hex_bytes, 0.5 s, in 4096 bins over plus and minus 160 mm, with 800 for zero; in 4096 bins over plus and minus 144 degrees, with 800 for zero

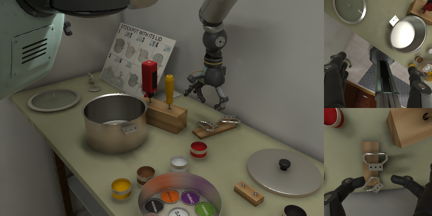R 166 497 945, 0 100 -1, -58 1 81, 49, tips 0 -34 130, 23 102 129, 0 32 131, -23 102 129. L -333 216 886, 0 100 0, 94 0 -34, 126, tips 0 76 145, 23 -74 147, 0 -74 147, -23 -74 147. Base. Camera 588, 0 47 88, 100 0 0

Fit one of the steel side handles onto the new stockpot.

7CC8138B98057FE8159C18008008008008008008008008008008008007FE7FD800800800800000800800800800800800800800800800800800800800800
